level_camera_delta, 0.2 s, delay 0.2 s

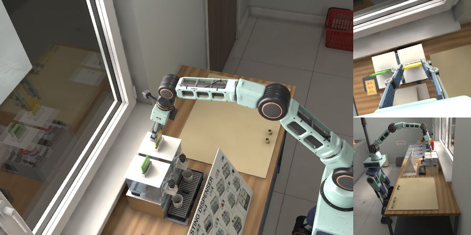R -182 1250 1029, -27 96 10, 35 0 94, 59. Base. Camera 1583, -6 75 66, 100 8 0

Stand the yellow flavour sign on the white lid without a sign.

R498510499500500500490 B500500500
